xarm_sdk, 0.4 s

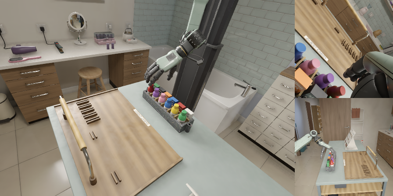R 427 106 131, -2 -30 -95, 99 -14 2, 113, tips 20 -10 148, 27 121 150, 5 125 150, -16 125 146. Base. Camera 966 550 527, -57 -55 -61, -75 65 12
arm.set_servo_cartesian([427.0, 105.6, 130.5, 178.9, 17.6, 81.8])
arm.set_gripper_position(837)
arm.move_thumb(19.9, -9.7, 148.2)
arm.move_index(27.3, 120.8, 150.5)
arm.move_middle(5.0, 125.0, 149.9)
arm.move_ring(-16.4, 125.0, 145.6)
base.move(0.0, 0.0, 0.0)

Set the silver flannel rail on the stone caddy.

arm.set_servo_cartesian([495.6, 116.1, 141.3, 177.4, 15.5, 82.1])
arm.set_gripper_position(614)
arm.move_thumb(19.4, 9.3, 148.7)
arm.move_index(27.2, 109.8, 150.0)
arm.move_middle(5.1, 108.2, 149.9)
arm.move_ring(-16.3, 108.5, 145.6)
